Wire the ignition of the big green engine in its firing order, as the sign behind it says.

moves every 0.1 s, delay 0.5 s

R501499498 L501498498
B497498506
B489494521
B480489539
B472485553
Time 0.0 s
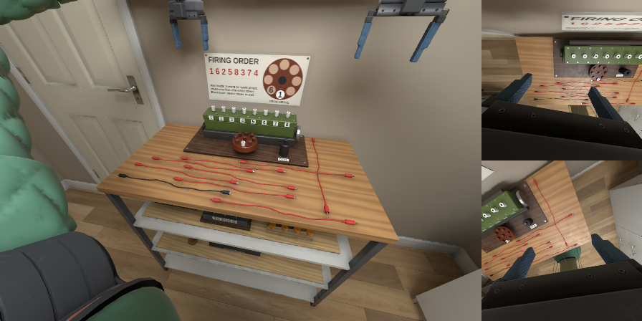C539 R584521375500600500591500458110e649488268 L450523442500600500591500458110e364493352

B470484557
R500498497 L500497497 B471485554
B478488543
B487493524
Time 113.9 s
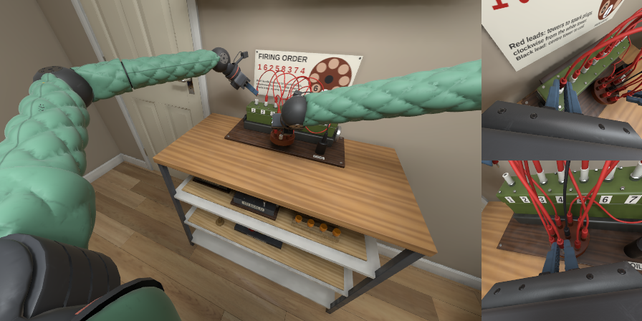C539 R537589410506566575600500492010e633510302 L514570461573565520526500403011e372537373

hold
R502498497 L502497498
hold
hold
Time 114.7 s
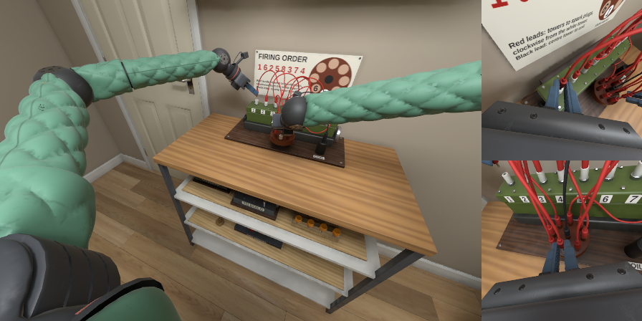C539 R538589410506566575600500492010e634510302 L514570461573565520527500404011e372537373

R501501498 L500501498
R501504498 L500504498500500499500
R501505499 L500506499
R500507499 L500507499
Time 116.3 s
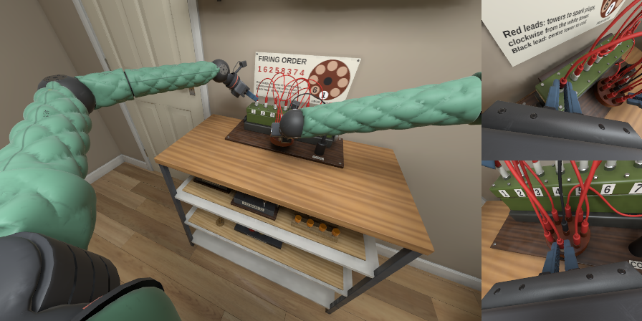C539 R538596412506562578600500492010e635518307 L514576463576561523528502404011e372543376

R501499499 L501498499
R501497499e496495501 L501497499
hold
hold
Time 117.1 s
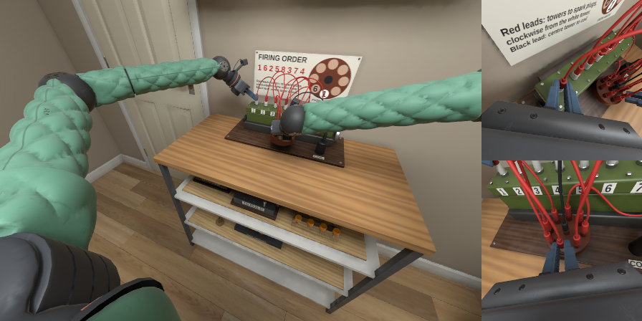C539 R537594410506566575600500492010e633514304 L514575461574565519526499404011e372541374

R501501498 L500499498
R500494493 L495494496
R499486487 L489485494
R499476477 L478475491e488496492
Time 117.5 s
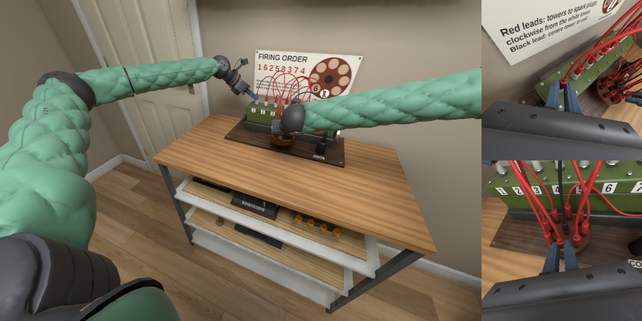C539 R537595410506566575600500492010e633514304 L514575461574565519526499403021e372541374

R498469468500500500519e506482487 L469466489500500500520e483494488
R498462463e506477483 L463461488e480495486
R500460461500500500520e508476479 L461459489500500500540e481497486
R507462461e513479474 L458462494e482498486
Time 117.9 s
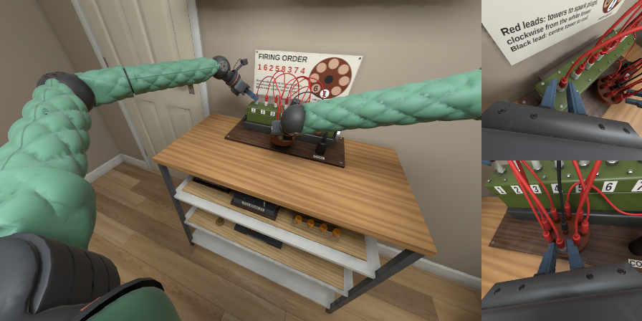C539 R537594408506566575600500492021e634513302 L513575460574565520526500404021e370540372

R515464461500500500520e518481469 L455465498500500501527e483500486
R523469462e523487465 L453472502e484502487
R528475464e525491463 L453477505e486503489
R524484472 L463484505e491502492
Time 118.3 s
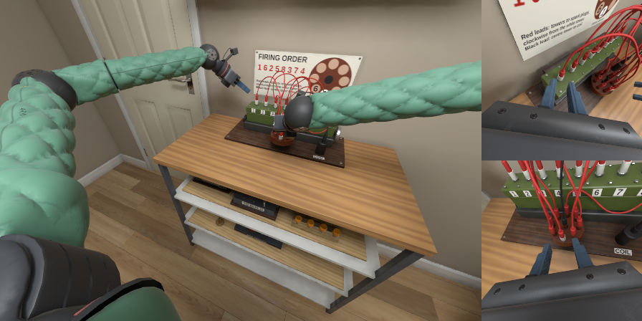C539 R537581396506566575600500492051e638503294 L500562457574565520527500404042e360537365

R518489480 L473489504
R509494490 L487494502
R504497497
hold
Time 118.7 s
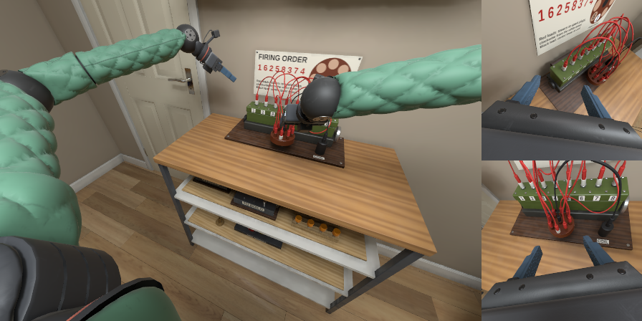C539 R543568381506566575600500493080e647495278 L481549458573565520527500404080e351537358

hold
L500498498
hold
hold
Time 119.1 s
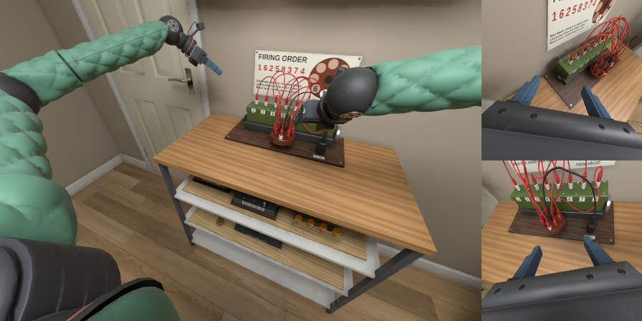C539 R549564374506566575600500492080e651494272 L471545460573565520527500404080e349537357

hold
hold
hold
hold
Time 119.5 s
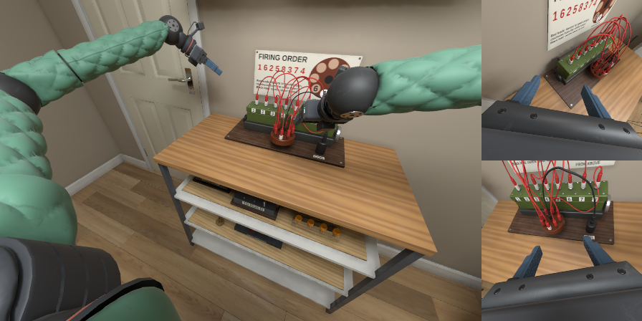C539 R549564374506566575600500492080e651494271 L471545460573565520527500404080e348537356

hold
hold
hold
hold
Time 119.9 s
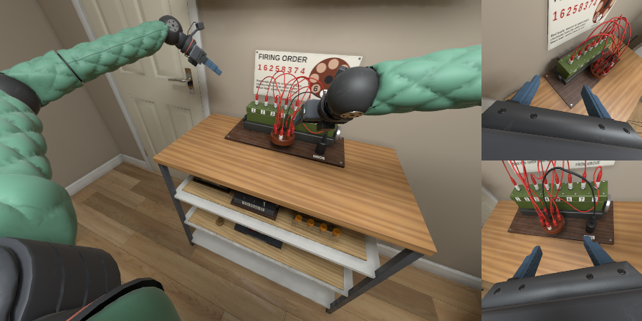C539 R549564374506566575600500492080e651494272 L471545460573565520527500404080e348537356

hold
hold
hold
hold
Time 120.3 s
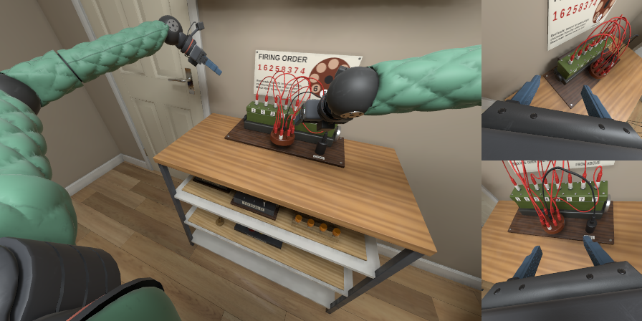C539 R549564374506566575600500492080e651494272 L471545460573565520527500404080e348537356

done
